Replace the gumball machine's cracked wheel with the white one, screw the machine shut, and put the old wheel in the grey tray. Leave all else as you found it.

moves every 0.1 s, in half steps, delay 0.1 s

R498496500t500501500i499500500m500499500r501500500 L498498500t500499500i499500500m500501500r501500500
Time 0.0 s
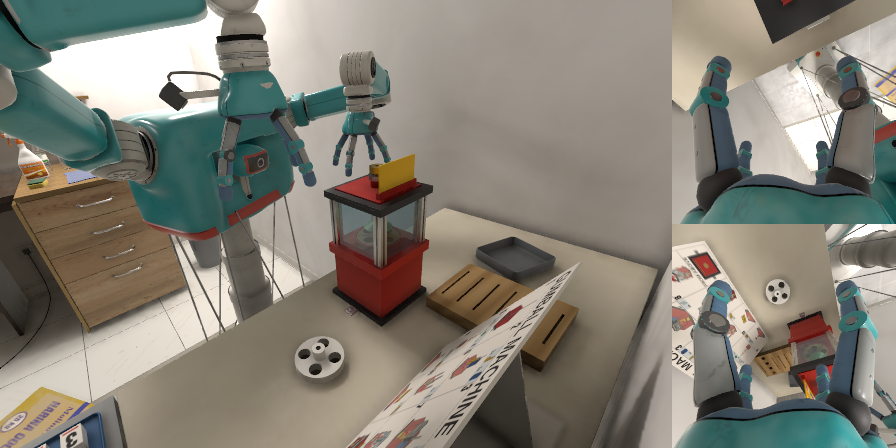C527 R472528352501600500548500588126t500427623i572500623m500572623r428500623e402487336 L511552439499600500452500412126t500573623i573500623m500427623r427500623e529515507

R500498502500482500500t500509500i491500500m500491500r509500500 L498480498t500491500i491500500m500509500r509500500e496478500
R502498506500454500500t500512500i488500500m500488500r512500500 L500454494t500488500i488500500m500512500r512500500e488446497
R503498510500436500500t500511500i489500500m500489500r511500500 L501426490t500489500i489500500m500511500r511500500e480424495
R503498510500430500500t500508499i490500499m500490499r510500499 L503408484t500491500i489500500m500511500r511500500e473422488
R503498510500430500500t500506500i490500500m500490500r510500500 L503416482500506500500t500494500i489500500m500511500r511500500e473434484
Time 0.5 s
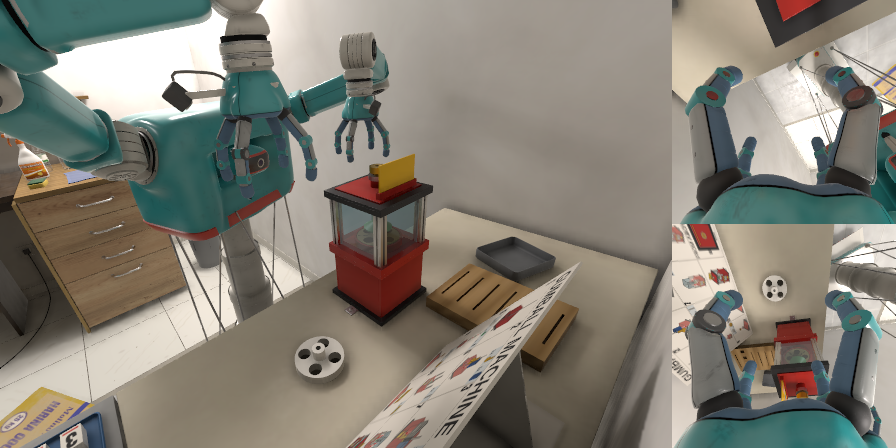C527 R473528353500600500508500600105t500441623i559500624m500559624r441500624e404489336 L512539436499600500452500412106t500559623i560500623m500440623r440500623e525501506

R503498508500430500500t500505500i489500500m500489500r511500500 L503442480500514500500t500495500i489500500m500511500r511500500e479458481
R505498510500430500500t500506500i488500500m500488500r512500500 L503468482500530500500t500495500i489500500m500511500r511500500e487480483
R505498510502430500500t500507500i489500500m500489500r511500500 L501484488500550500500t500494500i489500500m500511500r511500500e489484489
R505498510502430500500t500508500i489500500m500489500r511500500 L501490492500564498500t500493500i489500500m500511500r511500500e493492492
R503498508500430500500t500508500i488500500m500488500r512500500 L501492492500568498500t500492500i488500500m500512500r512500500e497502490
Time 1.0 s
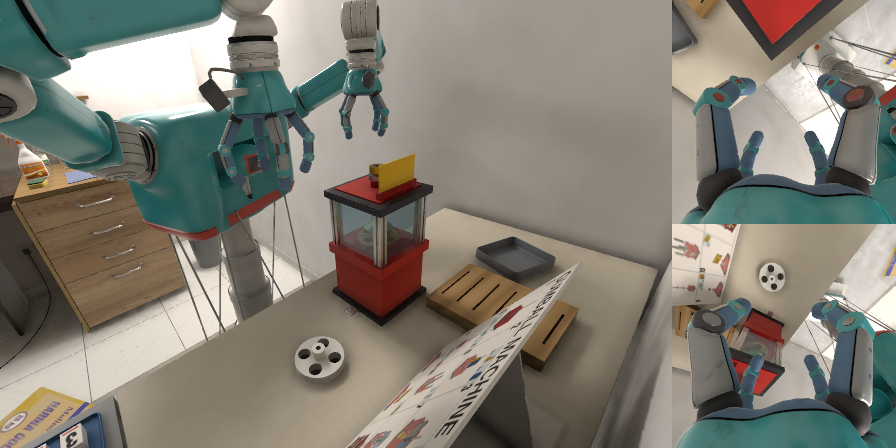C527 R474528356500600501446499584080t500450623i543500623m500543623r457500623e407491335 L513530432500600500425500434081t500551624i544500624m500456624r456500624e521494502

R503498508500430500500t500508500i488500500m500488500r512500500 L499492490500568500500t500491500i488500500m500512500r512500500e495496490
R505498508500430500500t500508500i489500500m500489500r511500500 L501494490500568500500t500491500i488500500m500512500r512500500e493492492
R505498510500430500500t500511500i494500500m500494500r506500500 L501494490500568500500t500489500i494500500m500506500r506500500e495498490
R503498510500430500500t500512500i496500500m500496500r504500500 L501496490500568500500t500488500i494500500m500506500r506500500e497504486
R503498510502430500500t500504499i492500498m500492498r508500498 L501496488500568500500t500487500i496500500m500504500r504500500e495498488
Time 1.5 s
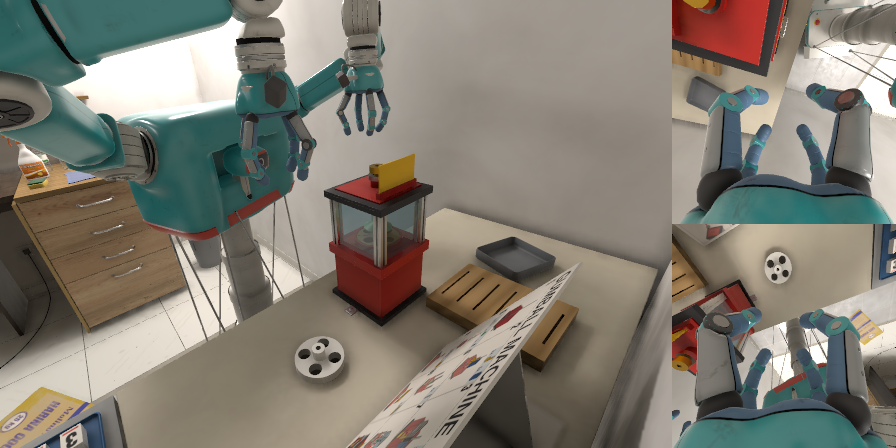C527 R476528358500600500406500533053t500464623i531500623m500531623r469500623e410493335 L514529429500600500400500492053t500536624i530500624m500470624r470500624e520494499

R503498508502430500500t500516495i475500490m500475490r525500490 L501496488500568500500t500495498i490500497m500510497r510500497e493494490
R505498508500430498500t500505499i494500498m500494498r506500498 L501496488500568500500t500483493i473500488m500527488r527500488e495500488
R505498510500430498500t500516495i484500493m500484493r516500493 L501496488500568500500t500493498i491500497m500509497r509500497
R503498510500430500500t500496503i514500505m500514505r486500505 L501496488500568500500t500485495i484500493m500516493r516500493
R503498508500430500500t500495502i513500504m500513504r487500504 L501498486500566500500t500504502i509500504m500491504r491500504e491494489
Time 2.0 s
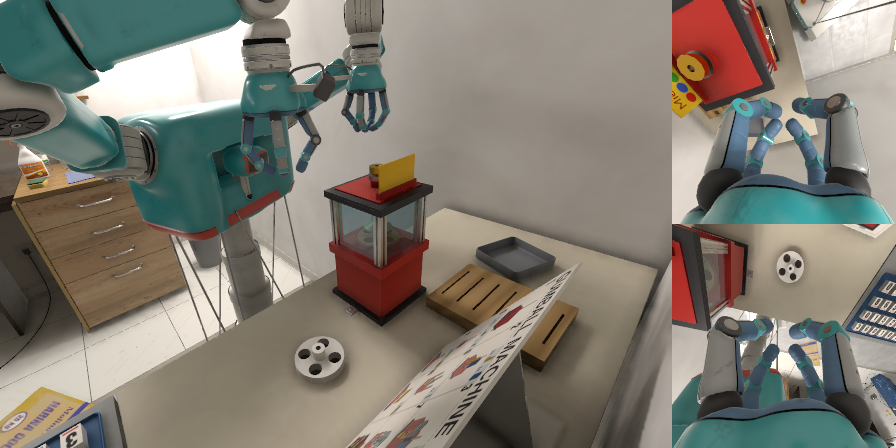C527 R477529360500600500403500475024t500478620i515500618m500515618r485500618e412495335 L515529426500600500412500547020t500521620i513500618m500487618r487500618e519494496

R503498510500430500500 L501498486500568500500t500507503i514500505m500486505r486500505e489488491
R503498510502430500500 L501496488500568498500e495500486
R505498510502430500500 L501498488500568498500
R505498508500430500500e504492506 L503498488500568500500
R505498508500430500500e502490506 L501498488500568500500
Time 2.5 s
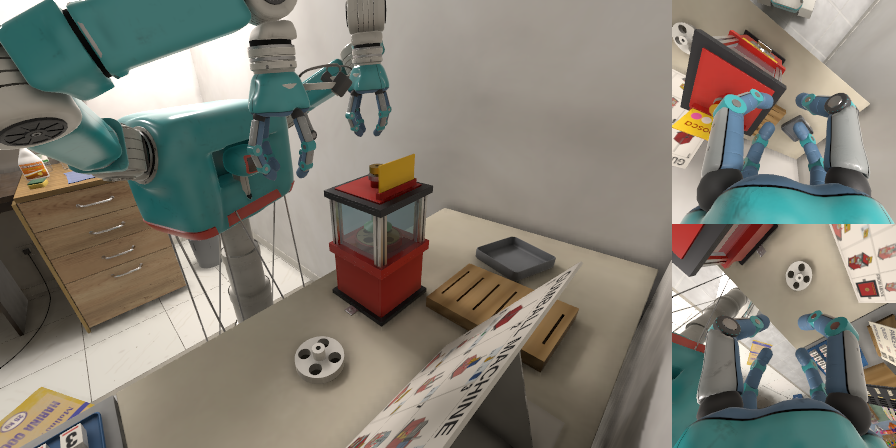C527 R479529362499600500443500418046t500470623i529500623m500529623r471500623e415496335 L516529422500600500462500592039t500526623i526500623m500474623r474500623e517495492

R503496510500430498500e506498504 L499496488500566500500
R503498510500430500500 L499496490500550500500
R503498508500430500500e506498504
R505498508502430500500e502492504
R503496510502430500500e504496504 L498498504500500500500
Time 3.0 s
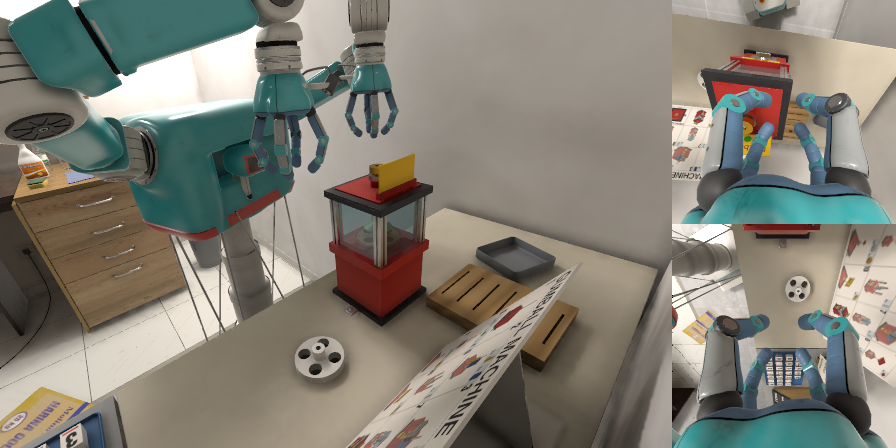C527 R480529364500600500498500400046t500470623i529500623m500529623r471500623e416496336 L516529419500600500496500600039t500527623i526500623m500474623r474500623e517496489

R501498508500448500500
R500498504500476500500 L498498500
L498496500
hold
hold
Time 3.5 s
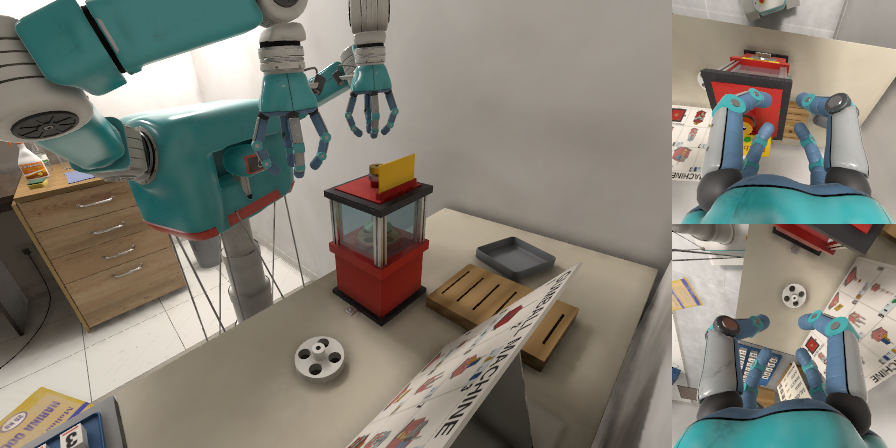C527 R481529365500600500528500404046t500470623i529500623m500529623r471500623e417496337 L516529420500600500496500600039t500527623i526500623m500474623r474500623e517496489

hold
hold
R496496500 L496494502
R496494502
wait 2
R498498500
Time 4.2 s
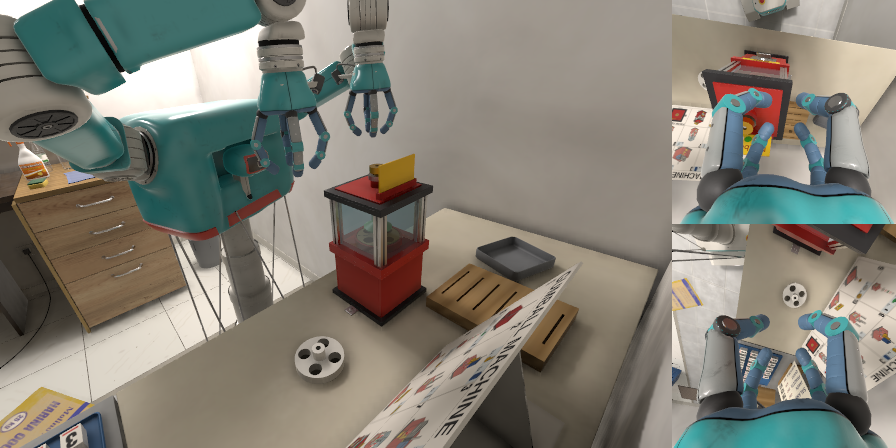C527 R480529365500600500528500404046t500470623i529500623m500529623r471500623e417496337 L516529420500600500496500600039t500527623i526500623m500474623r474500623e517496489

B501500498
B506500488
B515500470
B522499454
R502500494 L501500492 B525498447
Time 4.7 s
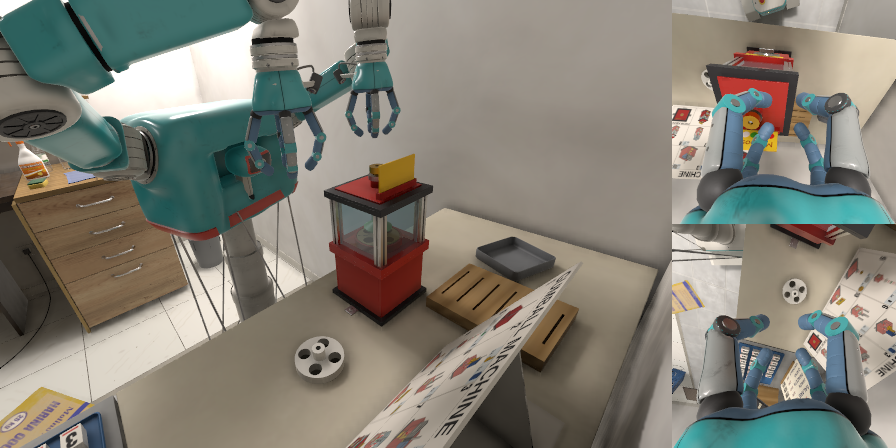C527 R478528360500600500523500403046t500470623i529500623m500529623r471500623e416496335 L517528413500600500501500600039t500527623i526500623m500474623r474500623e520496484

B523497454
R496496502 B517495475
hold
R499496508 L499496510
hold
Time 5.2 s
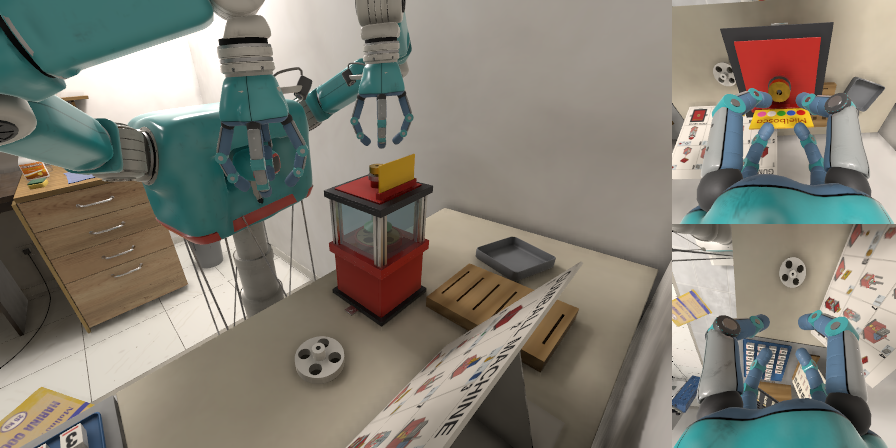C527 R474529348499600500511501401046t500470623i529500623m500529623r471500623e406496332 L518529396500600500513500599039t500527623i526500623m500474623r474500623e531496465

L496496502
hold
hold
hold
L496496502
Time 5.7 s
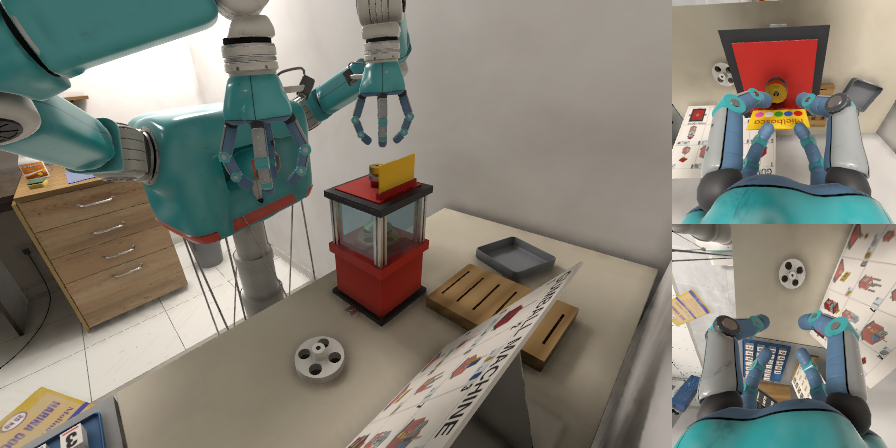C527 R474529349500600500511500401046t500470623i529500623m500529623r471500623e407496332 L518529397500600500513500599039t500527623i526500623m500474623r474500623e531496465

hold
hold
L494502500500474500500 B500500500
L486504499500448500500
L484510497500446500500
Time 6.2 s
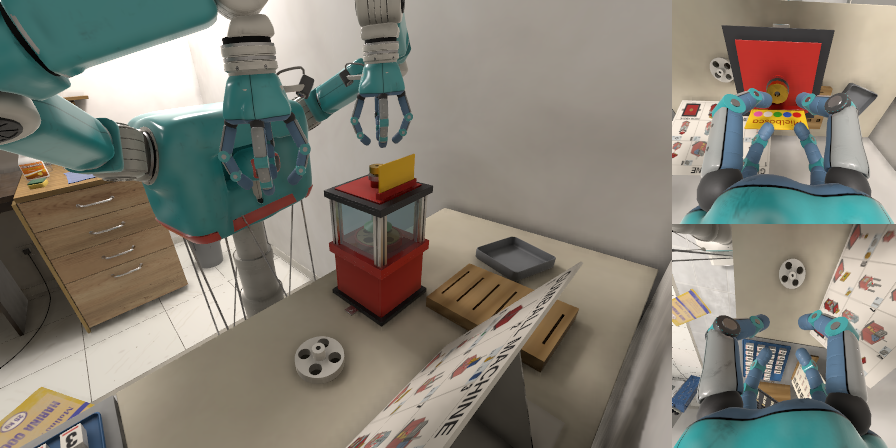C527 R474529349500600500511500401046t500470623i529500623m500529623r471500623e407496332 L518529397500600500500500600039t500527623i526500623m500474623r474500623e531496465

L486516499500458500500
L490530501500476500500
L496542500
L500546500
L500538500
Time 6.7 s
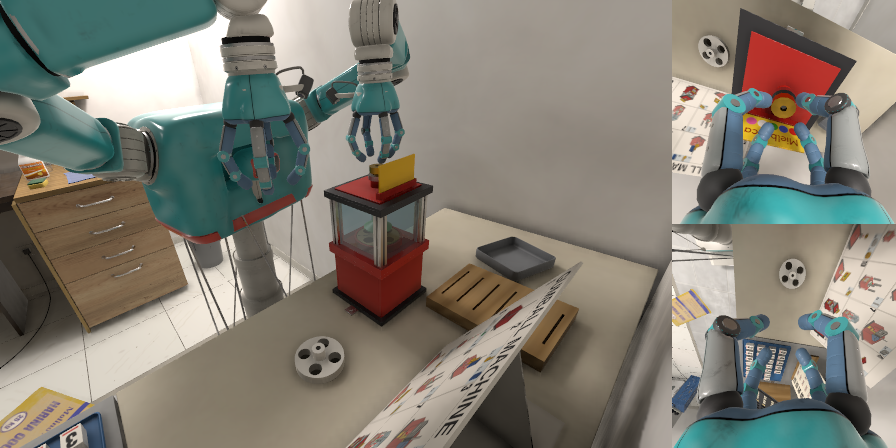C527 R474529349500600500511500401046t500470623i529500623m500529623r471500623e407496332 L515539396500600500474499597039t500527623i526500623m500474623r474500623e532499465

L498520502
hold
hold
hold
Lt500496500i496500500m500504500r504500500
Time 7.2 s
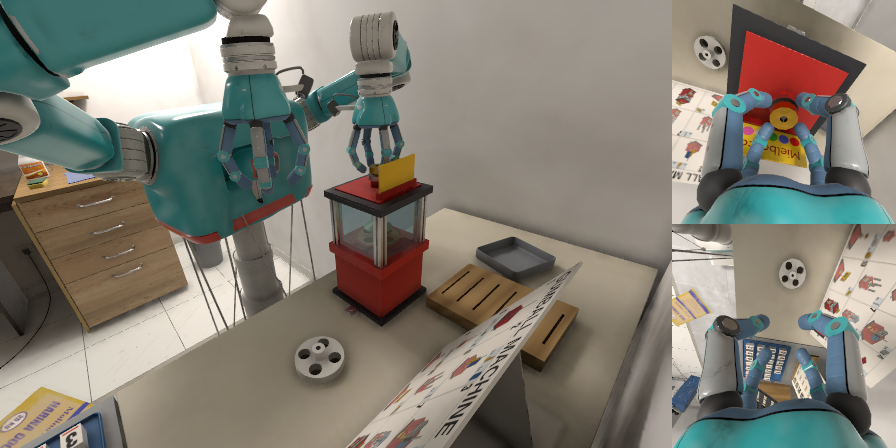C527 R474529349500600500511500401046t500470623i529500623m500529623r471500623e407496332 L515542396500600500474499597039t500527623i526500623m500474623r474500623e533501465

hold
Lt500496500i496500500m500504500r504500500
Lt500496500i496500500m500504500r504500500
L498498502t500496500i496500500m500499500r504500500
Lt500498500i497500499m500504499r504500499
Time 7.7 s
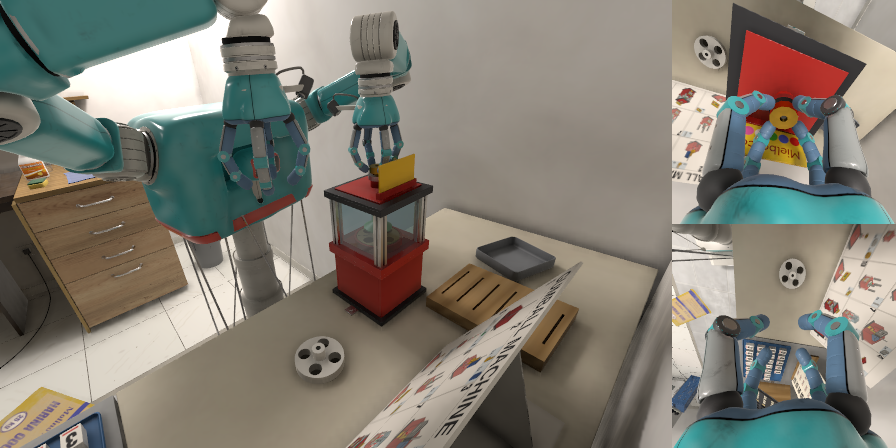C527 R474529349500600500511500401046t500470623i529500623m500529623r471500623e407496332 L515542396500600500474500597031t500521623i522500623m500477623r478500623e533501465

Lt500494497i490500495m500512495r511500495
Lt500490494i484500491m500519491r518500491
L498498502500474500500
L498496502498430498500t500492496i485500493m500517492r516500492
L498496502498398498500
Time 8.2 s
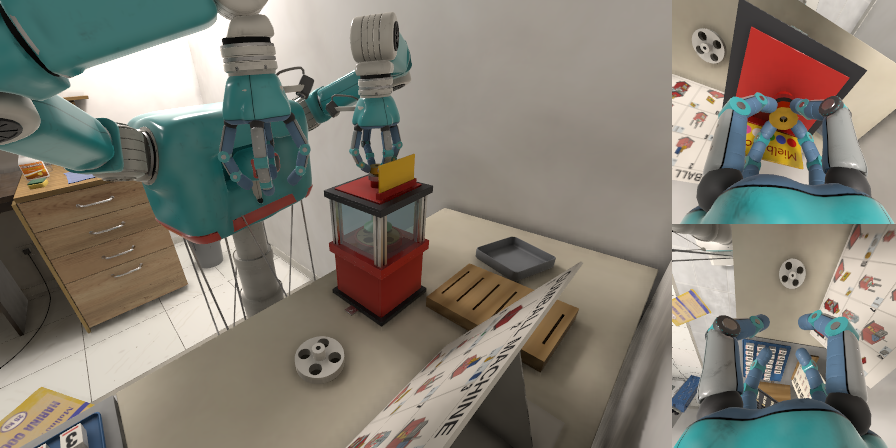C527 R474529349500600500511500401046t500470623i529500623m500529623r471500623e407496332 L515542396500600500460500592026t500518621i519500621m500479622r480500622e533501465

L498496502500386500500t500490495i483500492m500519491r518500491e492478503
L498494502500384502500t500489494i481500490m500521489r520500489
L498494502500382500500t500487493i478500488m500523488r522500488
L498496504498382500500
L498494504498384500500
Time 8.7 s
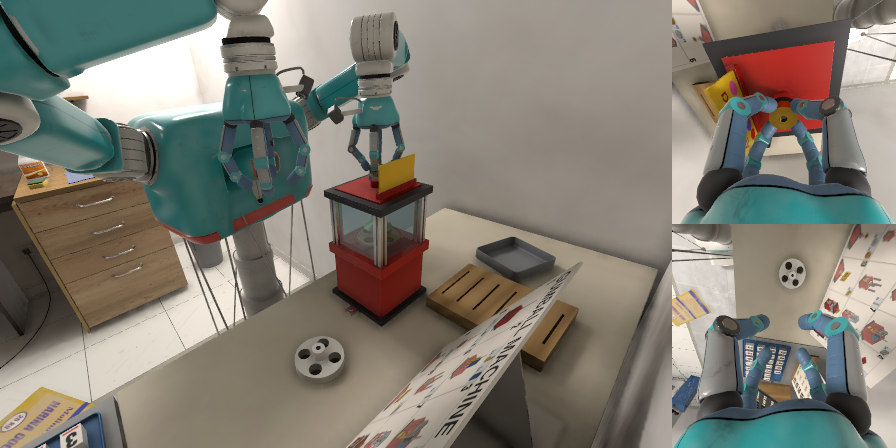C527 R474529349500600500511500401046t500470623i529500623m500529623r471500623e407496332 L515542396500600500400500500026t500518621i519500621m500479622r480500622e532495467

L498494504500384500500
L496494504500384500500
L496494506500384500500e488474505
L496494506500384500500
L496494506500384500500
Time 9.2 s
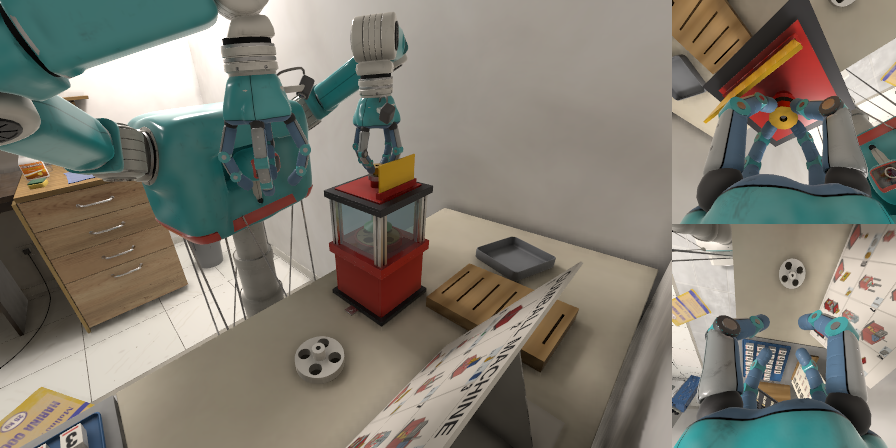C527 R474529348500600500511500401046t500470623i529500623m500529623r471500623e407496332 L516542396500600500452500412026t500518621i519500622m500480622r480500622e529490467

L494494506500384500500
L494494506500384500500
L494494504500384500500e482472503
L494494506500384500500
L492494505500384500500
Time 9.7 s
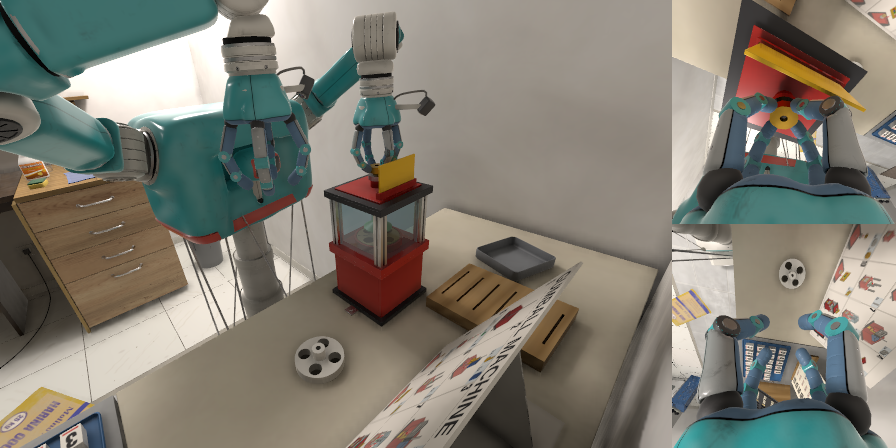C527 R474529349500600500511500401046t500470623i529500623m500529623r471500623e407496332 L516542396500600500545500411026t500519621i519500622m500480622r480500622e526485468

L492494505500384500500
L492494505498384500500
L492494505500384500500
L492494503500386500500e472474498
L492494503500384500500e470472498
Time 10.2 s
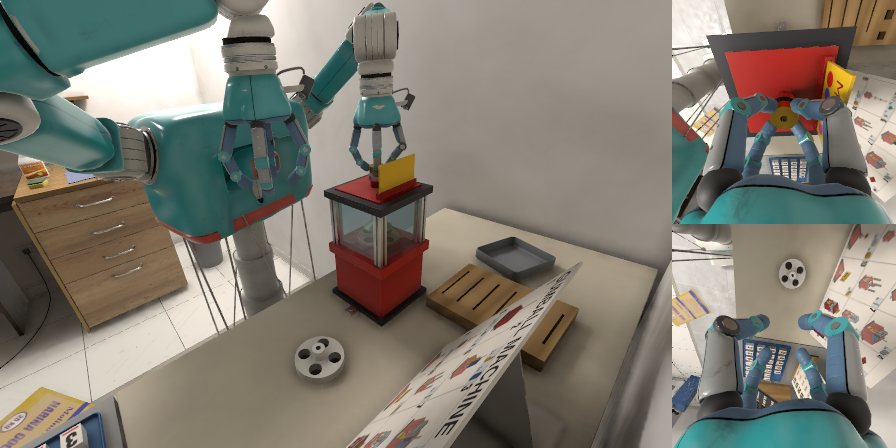C527 R474529349499600500511500401046t500470623i529500623m500529623r471500623e407496332 L516542396500600500600500508026t500519621i519500621m500480622r480500622e520478468

L492494503498384500500i479501488r522501488e470474498
L494494502500384500500i479501488r522501488e470478496
L494494502500384500500i479501488r522501488
L494494502500410500500i479501488r522501488
L494494502498456500500i479501488r522502488
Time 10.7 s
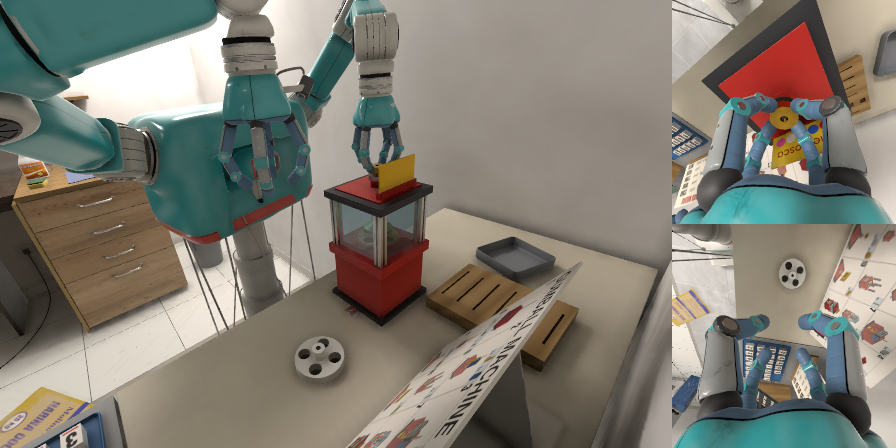C527 R474529349500600500511500401046t500470623i529500623m500529623r471500623e407496332 L516542396500600500552500585026t500519621i519500621m500480622r480500622e514473467

L496494502500488500500i479502489r523502488
Li479502489r522502488
Li479502489r522502488
Lt500493497i489501495m500512495r512501495
Lt500499500i499500500m500501500r501500500
Lt500502500i501500500m500499500r499500500
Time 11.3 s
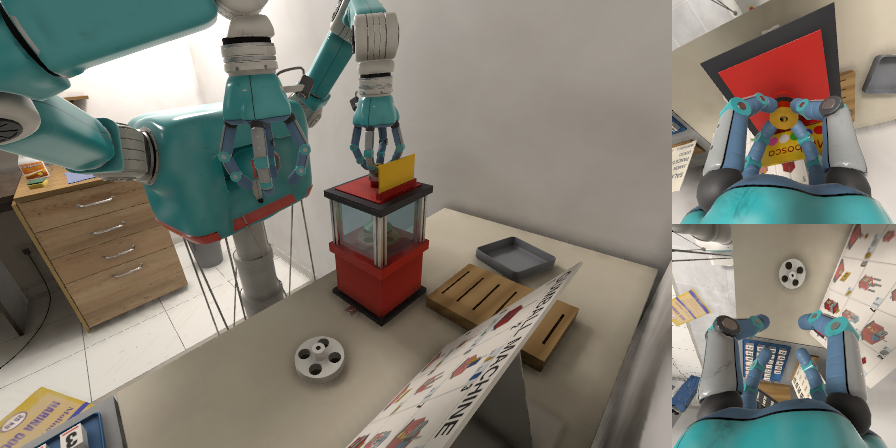C527 R474529349500600500511500401046t500470623i529500623m500529623r471500623e407496332 L516542396500600500542500591027t500519622i519500622m500479622r479500622e512472467

Lt500503500i502500500m500498500r498500500
L496496500
hold
hold
Lr501500499
L498492502500526500500
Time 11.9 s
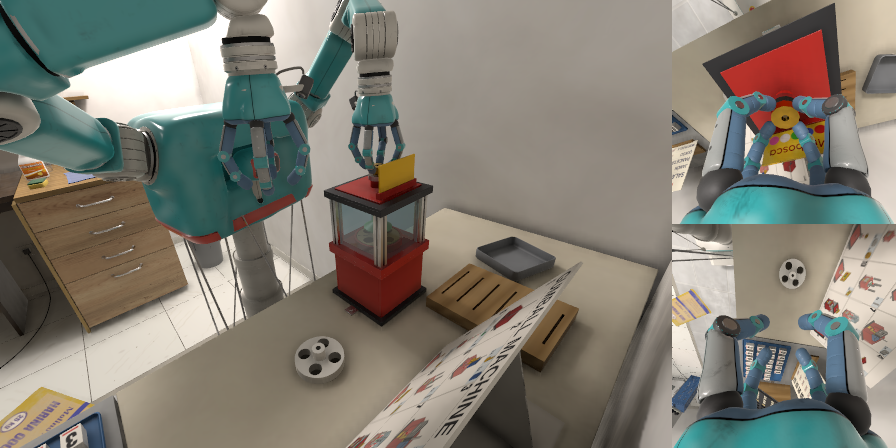C527 R474529349500600500511500401046t500470623i529500623m500529623r471500623e407496332 L515541396500600500542500591032t500522622i521500622m500477623r476500623e512472467

L500482500500572500500
L502478500500604500500t500499500
L500480502500614500500t500501500i502500500
L498486502500614500500t500502501i503500501m500499501r499500501
L500492500500614500500t500503501i504500501m500498500r498500501
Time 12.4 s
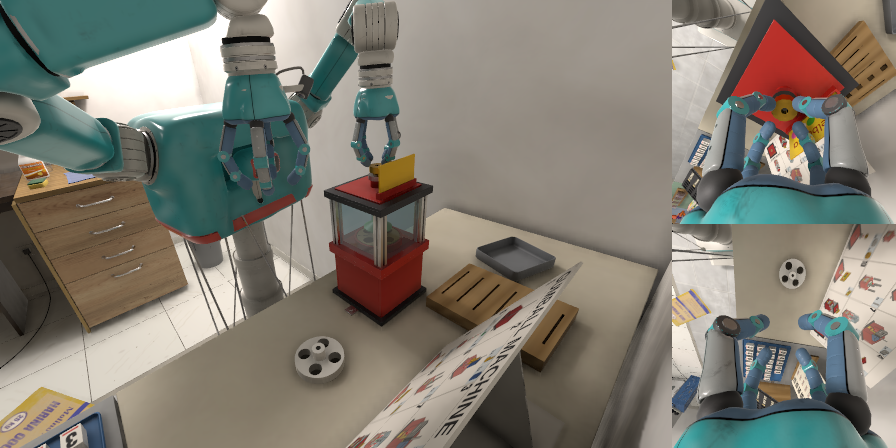C527 R474529349500600500511500401046t500470623i529500623m500529623r471500623e407496332 L515538396500600500594500535032t500522622i522500622m500477623r477500622e518476468

L500496500500616500500t500503501e520520501
L498498502500616500500
L498498502500616500500m500499500
L498498502500616498500
L498498502500616498500r499500500
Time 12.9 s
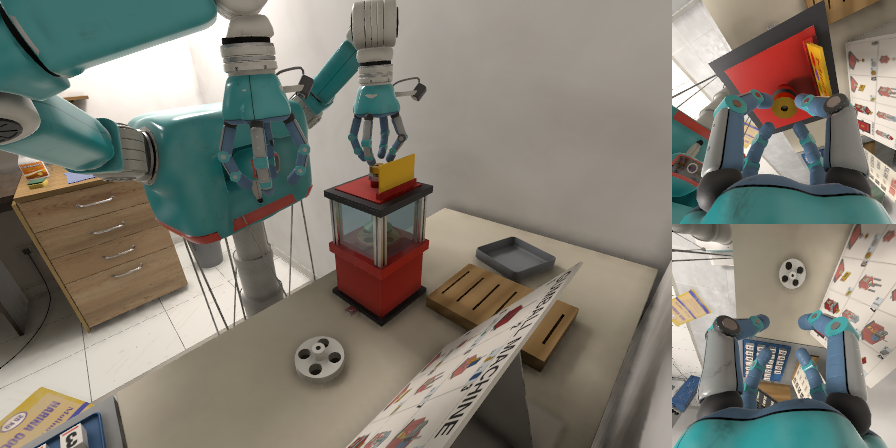C527 R474529349500600500511500401046t500470623i529500623m500529623r471500623e407496332 L516537396500600500576500435037t500525623i525500623m500475623r475500623e524482468

L498498502500616500500
L498498502502616500500
L498498500500616500500e510516495
L498498500500616500500
L498496502500616500500
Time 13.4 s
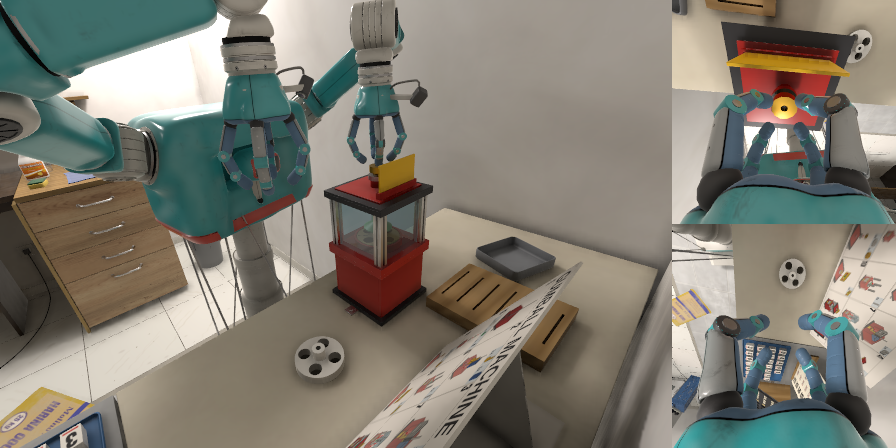C527 R474529349500600500511500401046t500470623i529500623m500529623r471500623e407496332 L516538396500600500479500402037t500525623i525500623m500475623r474500623e528488468

L498496502500616500500
L498498502500616500500
L498498500500616500500
L498498500502616500500
L498498502500616500500
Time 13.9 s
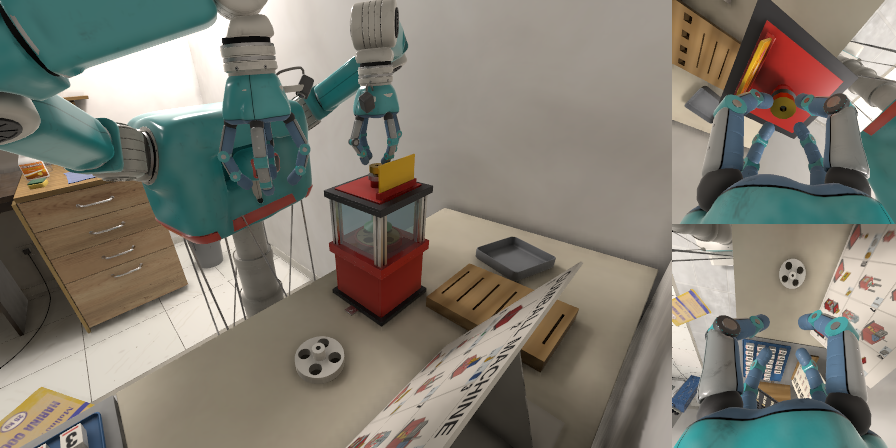C527 R474529349500600500511500401046t500470623i529500623m500529623r471500623e407496332 L516538396500600500408500462037t500525623i525500623m500475623r474500623e530493467

L498498502500616500500e506512498
L498500502500616498500
L498504500500616498500
L498512500500616500500
L498518502502616500500
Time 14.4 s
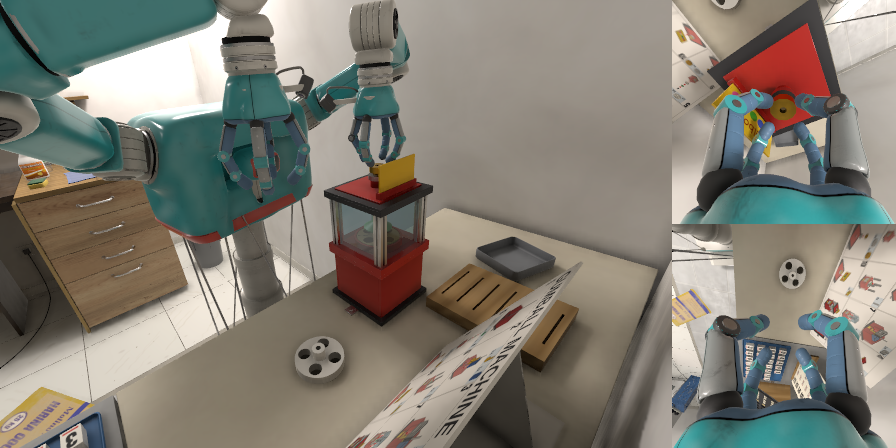C527 R474529349500600500511500401046t500470623i529500623m500529623r471500623e407496332 L516539396500600500429500571037t500525623i525500623m500475623r474500623e532499465

L498516502502590500500
L498506502500544500500
L498498502500512500500
hold
hold
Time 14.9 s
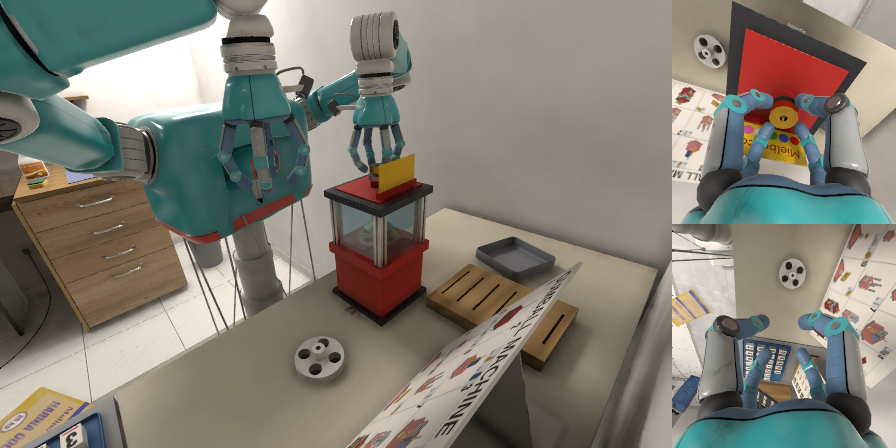C527 R474529349500600500511500401046t500470623i529500623m500529623r471500623e407496332 L516542396500600500474500597037t500525623i525500623m500475623r474500623e533501465

L498498500t500496500i496500500m500504500r504500500
hold
Lt500496500i496500500r504500500
Lt500496500i496500500m500504500r505500500
Lt500498499i497500499m500503499r503500499
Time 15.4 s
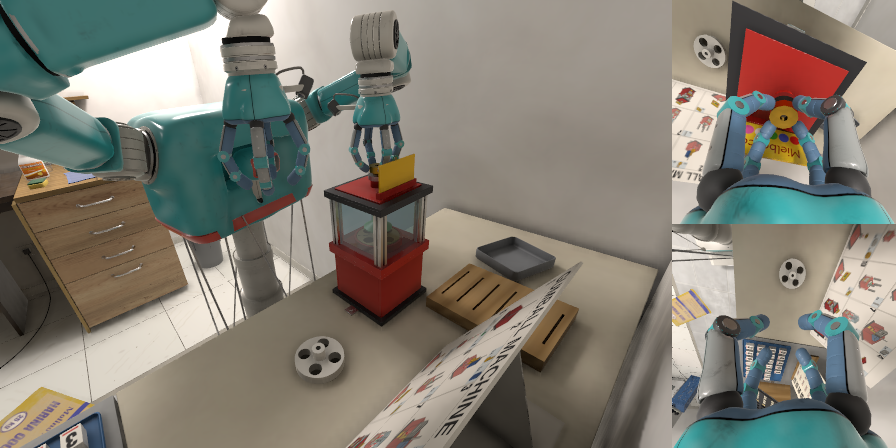C527 R474529349500600500511500401046t500470623i529500623m500529623r471500623e407496332 L516542396500600500474500597030t500521623i522500623m500478623r478500623e533501465

Lt500492497i488500495m500512495r512500495
Lt500486493i479500489m500521489r521500489
Lt500484491i476500486m500524486r524500486
L498496502500474500500i477500487m500523487r523500487
L498496502498428500500t500485492
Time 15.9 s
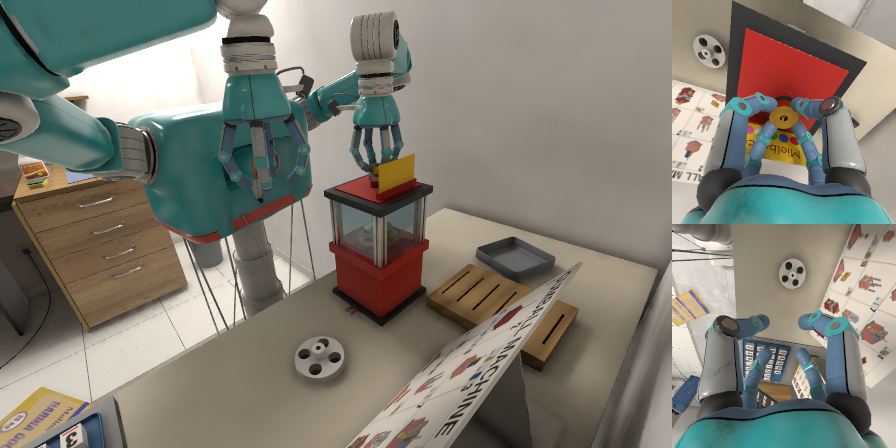C527 R474529349500600500511500401046t500470623i529500623m500529623r471500623e407496332 L516542396500600500472500596025t500519622i519500622m500480622r480500622e533501465

L498494502498396500500
L498494502500386500500e492478505
L498494502500384500500
L498494502500384500500
L498494502498384500500
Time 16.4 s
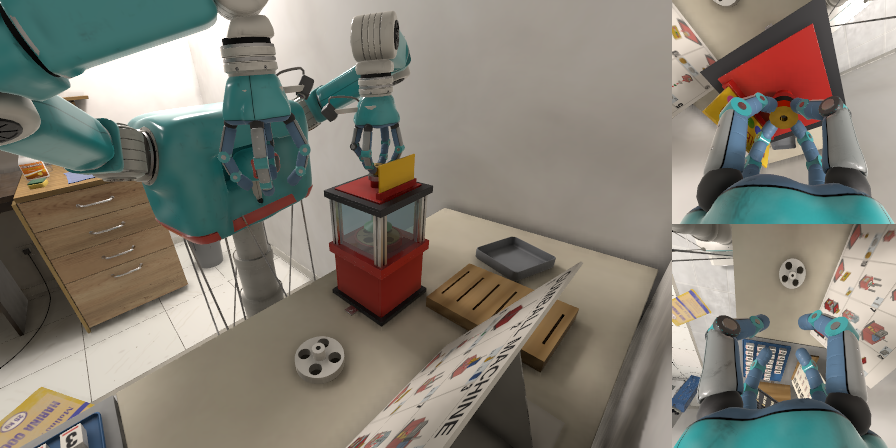C527 R474529349500600500511500401046t500470623i529500623m500529623r471500623e407496332 L516542396500600500409500542025t500519622i519500622m500480622r480500622e532498466

L498494502498384498500
L498494502500384498500
L498494502500384500500
L498494504498384500500e490476505
L498494504498384500500
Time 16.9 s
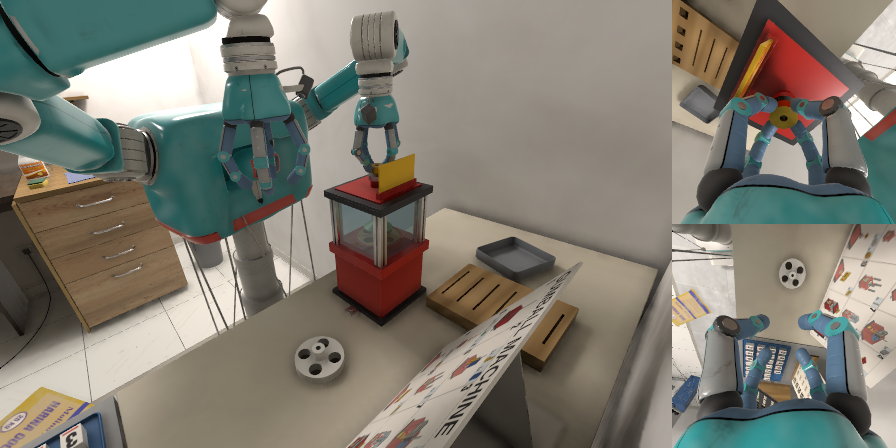C527 R474529349500600500511500401046t500470623i529500623m500529623r471500623e407496332 L516542396500600500427500432025t500519622i519500622m500480622r480500622e530492467

L498494504500384500500
L498494504500382500500
L496494502500382500500
L496494504500384500500e484472503
L496494502500384500500
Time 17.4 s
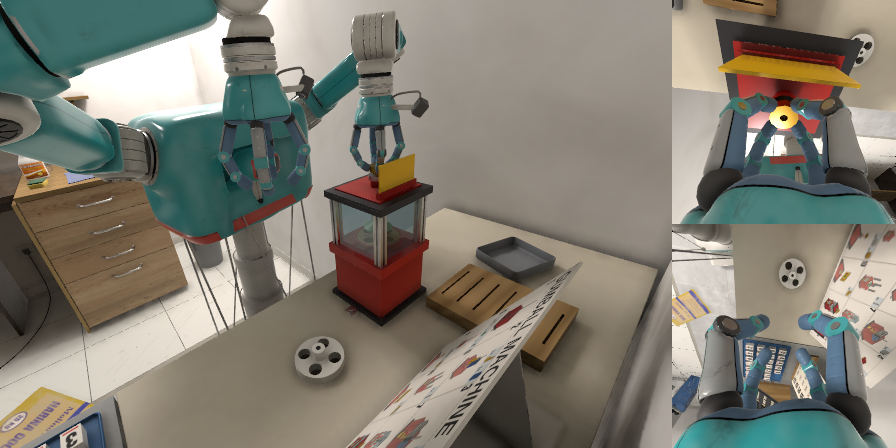C527 R474529349500600500511500401046t500470623i529500623m500529623r471500623e407496332 L516542396500600500525500403025t500519622i519500622m500480622r480500622e527486468

L496494502500384500500
L496494502498384500500
L496494502500384500500
L496494502500384500500
L496494502500384500500e472472500
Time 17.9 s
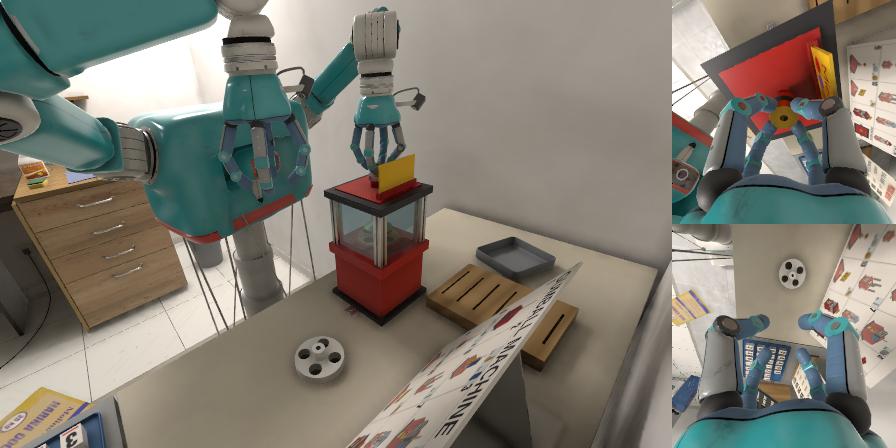C527 R474529349500600500511500401046t500470623i529500623m500529623r471500623e407496332 L516542396499600500597501476025t500519622i519500622m500480622r480500622e522480468

L496494502500386500500
L496494502500384500500
L496494502500384500500
L496494502500384500500
L496494502500410500500
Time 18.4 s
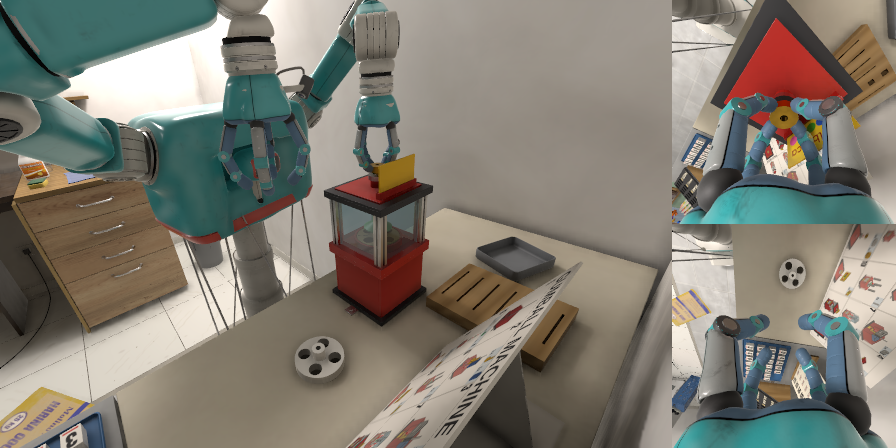C527 R474529349500600500511500401046t500470623i529500623m500529623r471500623e407496332 L516542396499600500568500574025t500519622i519500622m500480622r480500622e515474467

L496494502500456498500
L498494502500488500500
hold
hold
hold
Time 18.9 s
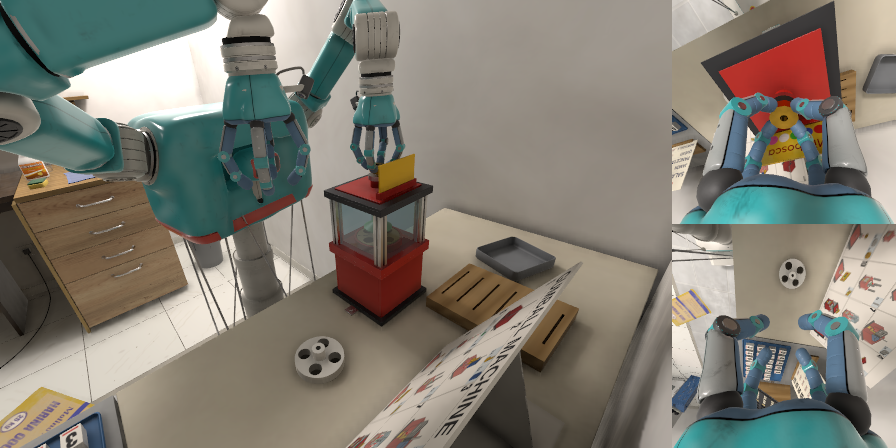C527 R474529349500600500511500401046t500470623i529500623m500529623r471500623e407496332 L516542396500600500542500591025t500519622i519500622m500480622r480500622e513473467

hold
L496492502
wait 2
Lt500492497i488500495m500512495r512500495
Lt500499500i499500500m500501500r501500500
Lt500501500i501500500m500499500r499500500
Lt500502500i503500500m500497500r498500500
